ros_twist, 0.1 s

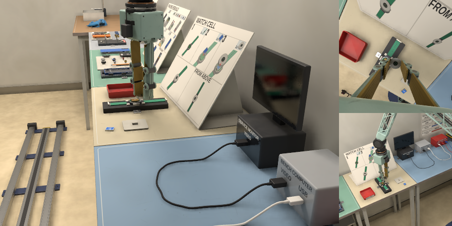R 562 511 72, 0 1 -100, 43 -90 -1, 42. Base. Camera 419 -565 414, 19 91 -36, 98 -21 0

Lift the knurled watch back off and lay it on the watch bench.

twist: {linear: {x: 0.080, y: -0.132, z: -0.041}, angular: {x: 0.02, y: -0.01, z: -0.65}}
gripper: {position: 0.033}
cmd_vel: {linear: {x: 0.000, y: 0.000}, angular: {z: 0.00}}
